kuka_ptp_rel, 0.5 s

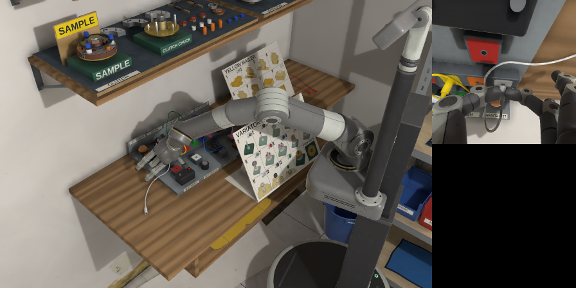R joints -51 54 -38 87 11 25 -65, 767 233 919, 54 -13 -83, 23 97 0, 4, tips 0 -17 159, 30 95 176, 0 10 161, -30 94 176. Torso joints 771. Base. Camera -122 1311 2116, 39 -68 -63, -87 -49 -1

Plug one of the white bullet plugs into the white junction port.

PTP_REL {A1 0.19, A2 0.45, A3 0.30, A4 0.05, A5 0.21, A6 -0.63, A7 0.27}
GRIP(0.0)
